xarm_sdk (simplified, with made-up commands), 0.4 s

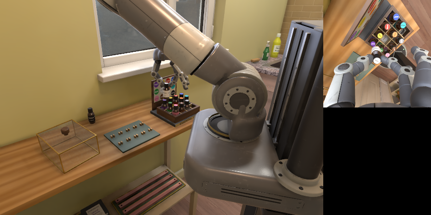R 339 -412 191, -4 1 -100, -100 -5 4, 15, tips 0 -21 175, 30 95 176, 0 17 177, -30 95 177. Base. Camera 117 515 543, 23 -86 -45, -97 -25 -1
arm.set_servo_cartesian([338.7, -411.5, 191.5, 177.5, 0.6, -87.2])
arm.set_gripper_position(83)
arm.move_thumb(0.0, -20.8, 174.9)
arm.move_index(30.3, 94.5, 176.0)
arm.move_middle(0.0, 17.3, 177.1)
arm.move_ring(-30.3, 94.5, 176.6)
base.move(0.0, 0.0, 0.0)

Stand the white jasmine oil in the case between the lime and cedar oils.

arm.set_servo_cartesian([297.4, -436.4, 152.4, 177.4, 0.5, -87.1])
arm.set_gripper_position(1)
arm.move_thumb(0.0, -3.6, 167.5)
arm.move_index(30.3, 94.1, 176.1)
arm.move_middle(0.0, -8.6, 164.6)
arm.move_ring(-30.3, 94.4, 176.7)
